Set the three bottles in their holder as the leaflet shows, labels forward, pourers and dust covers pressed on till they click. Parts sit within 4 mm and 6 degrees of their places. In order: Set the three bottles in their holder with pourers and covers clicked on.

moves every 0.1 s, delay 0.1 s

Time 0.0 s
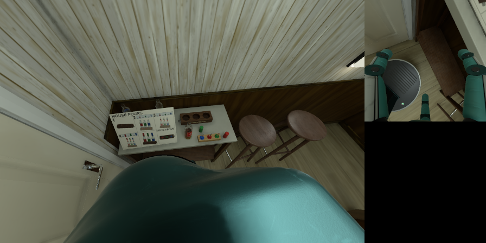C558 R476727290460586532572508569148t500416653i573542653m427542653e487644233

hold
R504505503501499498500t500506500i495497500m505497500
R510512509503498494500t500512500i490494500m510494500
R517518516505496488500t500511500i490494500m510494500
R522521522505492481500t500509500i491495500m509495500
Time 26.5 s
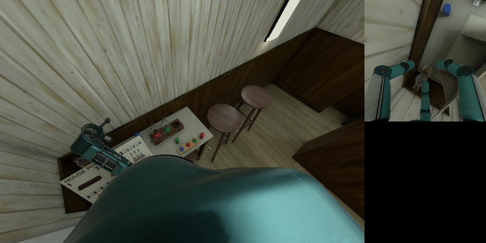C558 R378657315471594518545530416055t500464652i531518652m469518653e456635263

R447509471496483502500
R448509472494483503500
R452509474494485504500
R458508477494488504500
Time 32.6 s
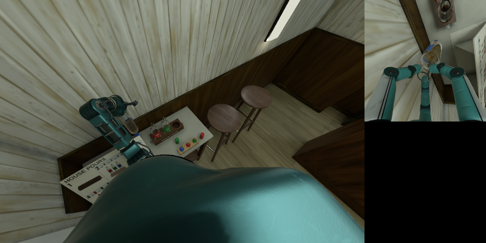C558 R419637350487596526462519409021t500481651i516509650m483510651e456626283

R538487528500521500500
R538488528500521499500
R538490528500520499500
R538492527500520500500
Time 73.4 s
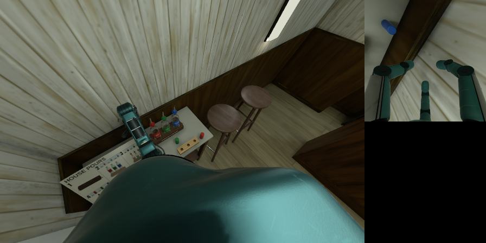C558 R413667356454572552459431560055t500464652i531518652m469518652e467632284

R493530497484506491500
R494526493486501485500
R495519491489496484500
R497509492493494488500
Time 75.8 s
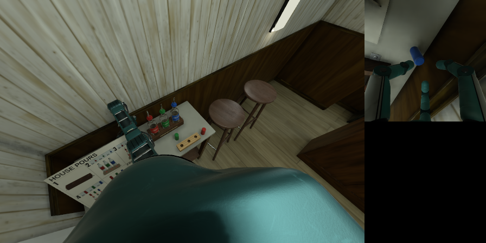C558 R411680352476591533445459573055t500464652i531518652m469518652e455619294

R500511500499500499500t500503500i498499500m502499500
R500522500497500498500t500503499i495497499m505497499
R500524499t500501500i498499500m501499500
R500520499498500499500t500504500i496498500m504498500
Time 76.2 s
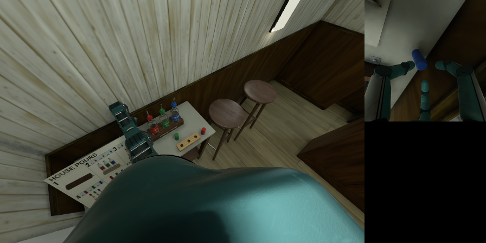C558 R411688352478593530444462574049t500466652i528516652m472516652e454616296

R500516500
R501511500
R501506499t500502500i496498499m504498499
Rt500506498i491495497m508495497
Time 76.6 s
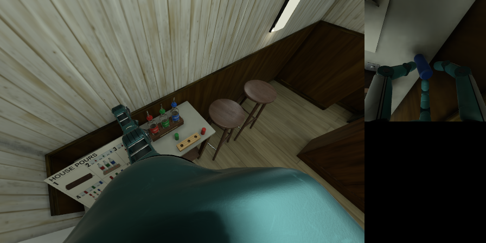C558 R411693352478593529444463574043t500470652i526515652m475515652e452613298

Rt500501500i499499500m501499500
R500500500t500504499i496498499m504498499
Rt500501502i500500502m500500502
Rt500502501i498499501m502499501
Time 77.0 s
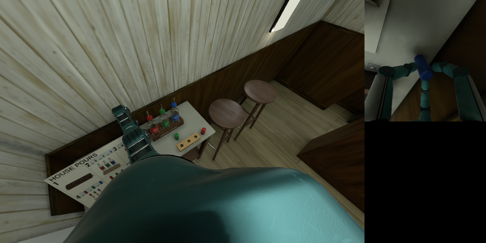C558 R411693352478593529444463574033t500474651i521512651m479512651e452613298

Rt500503501i498499501m502499501
Rt500505500i496498500m503498500
Rt500501500i499499500m501500500
Rt500506497i491495496m509495496
Rt500512494i484491491m516491491
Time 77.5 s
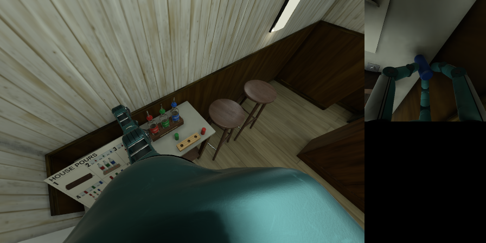C558 R411693352478593529444463574032t500475653i521512653m479512653e452613298

R500499500t500516493i480488489m520488489
R500490500
R500482500499500499500
R500480500
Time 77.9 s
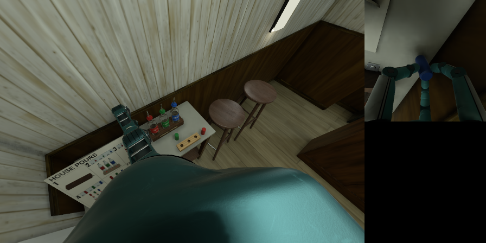C558 R411690351478593529444464575027t500477652i519511651m481511651e453615297

R500482501
R500491500
R500497500
hold
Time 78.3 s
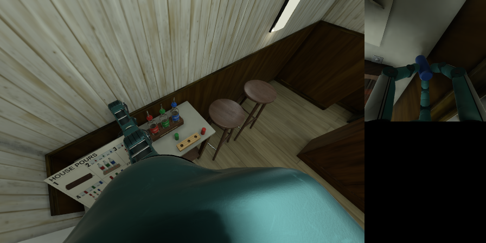C558 R411684352479594528444465575027t500477652i519511651m481511651e453615296

hold
hold
R500495500e499493502
R500487500e499485502
R500480500e499478501
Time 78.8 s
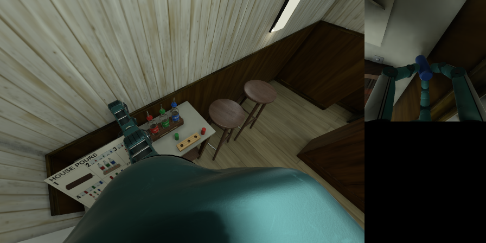C558 R411684352479594528444465575027t500477652i519511651m481511651e453614296

R500476500e500477501
R500473500e500477500
R500474500e500478500
R500478500e500478501
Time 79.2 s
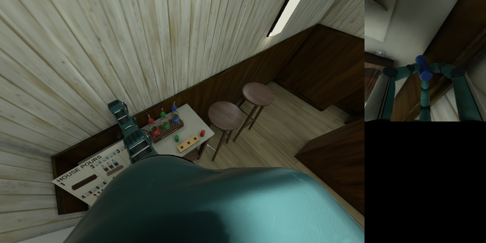C558 R411683352479594528444465575027t500477652i519511651m481511651e453614297

R500485500e499479501
hold
hold
hold
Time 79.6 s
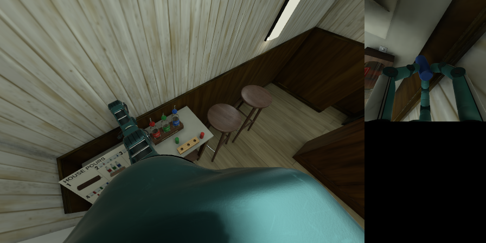C558 R411685352479594528444465575027t500477652i519511651m481511651e453615297

Ri481490490m518490491
hold
R500499500499500501500
R499497500498500507500
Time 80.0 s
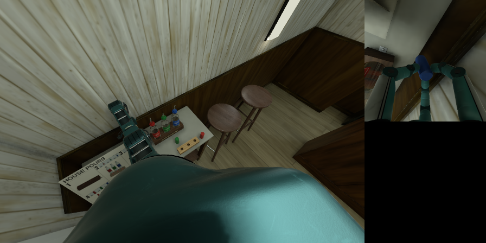C558 R411684352478594528444465575027t500477652i519511651m481511651e453615297

R498494500497500513500
R498491497495500519500
R499487496495498523500
R500482495498494524500
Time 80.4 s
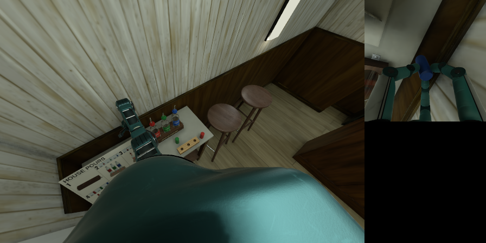C558 R409680351454586522454456577027t500477652i519511651m481511651e462622295

R501477497503490521500
R503476501509486515500
R505476505515484510500
R506478508518483504500
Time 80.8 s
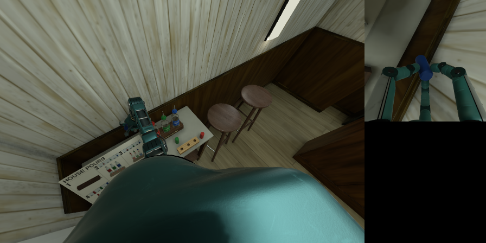C558 R410669351431570520453436561027t500477652i519511651m481511651e470628291

R509481510519484498500
R511483512519485494500i481490490m518491491
R513485512519486491500i481490490m518491491
R515485512518486489500i481490490m518491491
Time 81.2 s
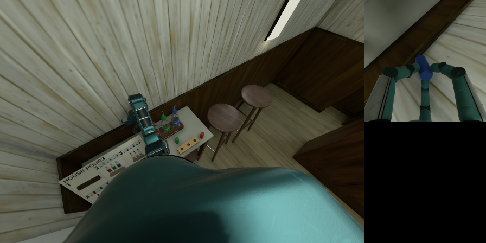C558 R415661356431569523437428528027t500477652i519511651m481511651e470628290

R517486512516486487500i481490490m518491491
R520487513515486485500i481490490m518491491
R523488512513485484500i481490490m518491491
R527488512511485483500i481490490m518491491
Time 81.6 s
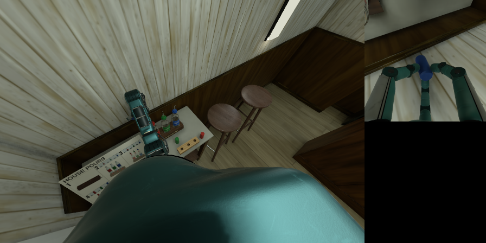C558 R424656361442577525420440496027t500477652i519511651m481511651e470627292

R531488512508485483500i481490490m518491491
R534488510505486483500i481490490m519491491
R536488509503486484500i481490490m519491491
R537487509501486485500i481490490m519491491
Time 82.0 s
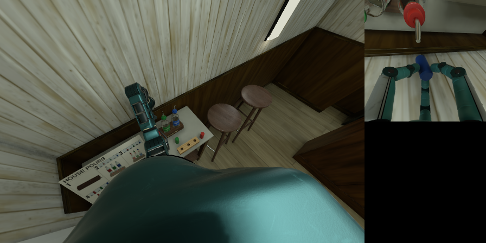C558 R439651365457588521411463473027t500477652i519511651m481511651e471625295

R539486509499486486500i481490490m519491490
R540484508497485488500i481490490m519491490
R539484508496485489500i481490490m519491490
R537484509495485491500i481490490m519491490
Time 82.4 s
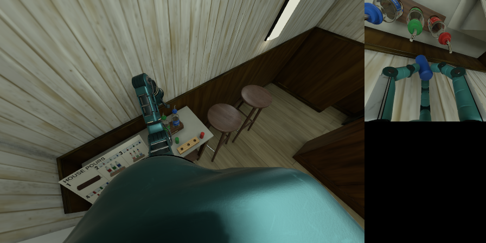C558 R456644369471595509414478454027t500477652i519511651m481511651e475621302

R535485509494485493500i481490490m519491490
R534485509493485495500i481490490m519491490
R534487509492485496500i481491490m519491490
R535490510492485498500i481491490m519492490
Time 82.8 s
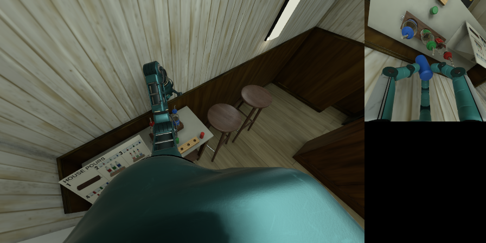C558 R472638372479597493425479438027t500477652i519511651m481511651e481613310

R535493510492487499500i481491490m519492490
R530496507492490500500i481491490m519492490
R522499505494493500500t500514493i481491490m519492491
R512500503i481491490m519492491
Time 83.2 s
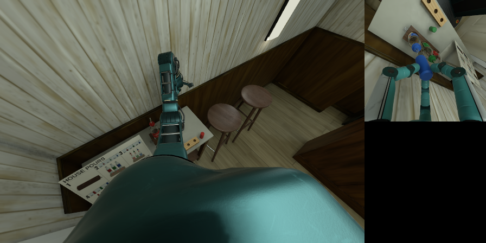C558 R485636375481596478435471429027t500477652i519511651m481511651e488606316

R503499501500499500500i481491490m519492490
Ri481491490m519492491
R499500499i481491490m519492491
Ri481491490m519492491
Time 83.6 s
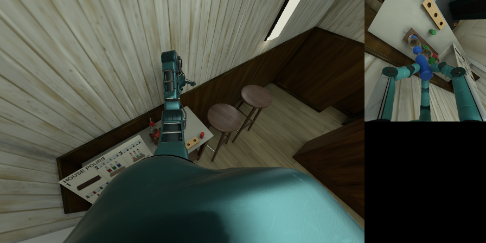C558 R486636375481596478436471429027t500478651i519511651m481511651e489606317

R500502500t500514494i481491490m519492491
R499508500i481491490m519492490
R498516499i481491490m519492490
R498523499i481491490m519492490
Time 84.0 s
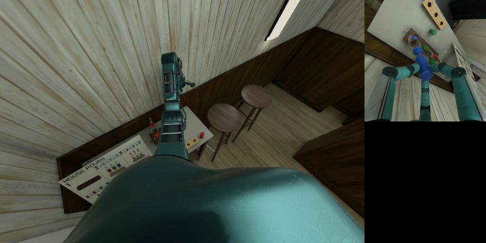C558 R485640375481596478436471429027t500477651i519511651m481511651e488607315

R499526499i481491490m519492490
R500522500i481491490m519492490
R500517500i481491490m519492490
R500513500i481491490m519492490
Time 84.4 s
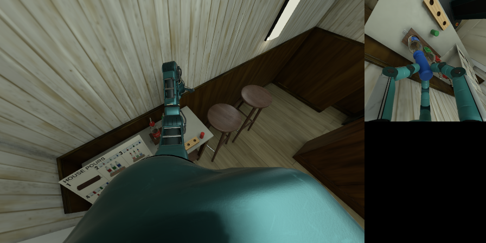C558 R485649375481596478436471429027t500477652i519511651m481511651e488611313

R500511500i481491490m519492490
R500511500i481491490m519492490
R500510500i481491490m519492490
R500510500i481491490m519492490
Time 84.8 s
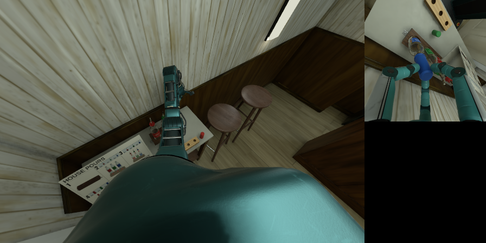C558 R485654375481596478436471429027t500477652i519511651m481511651e488612312

R500512499i481491491m519492491
Ri481491491m519492491
hold
R499511500
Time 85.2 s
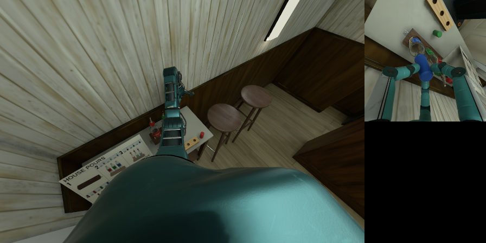C558 R485654376481596479436472428027t500478651i519511651m481511651e488613313

hold
R499509499498500500500t500510496i486492494m514492494
R499505499t500503499i495497498m505497498
R499501500t500499500i501500500m500500501
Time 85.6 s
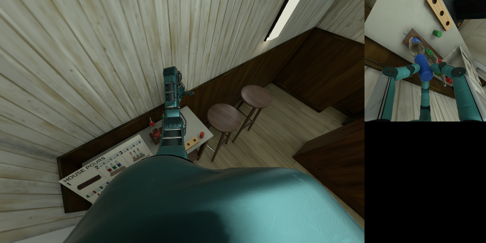C558 R485654376481596478436471429028t500477651i519511651m481511651e488612313

R499501500t500499500m499500500
Rt500498500i501501500m499501500
Rt500498500i501501500m498501500
Rt500494500i504503500m495503500
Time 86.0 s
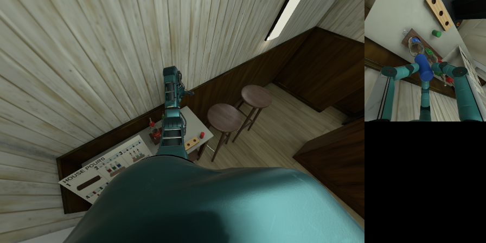C558 R485654375481596477436471429033t500475652i521512651m479512651e488612312

Rt500493500i505503500m494503500
Rt500494501i505503501m495503501
Rt500497501
R500498500t500497501i504502501m496502501
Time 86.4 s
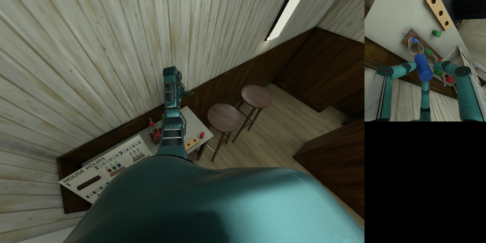C558 R485654375481596477436471429045t500468652i526515652m474515652e489612312

R500487500
R501477500t500498500i503502500m497502500
R508477499502502499500t500495500i505503500m495503500
R518483497505504498500
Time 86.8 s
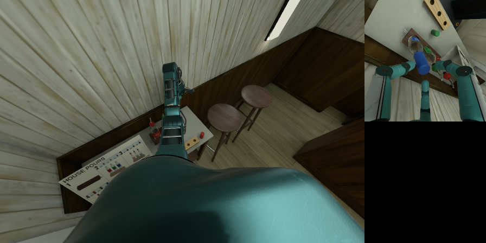C558 R487647375482596479435472429053t500465653i530517652m470517653e489611313

R532490493513508495500
R543499489522511492500
R547513483528513489500
R545526479529513487500
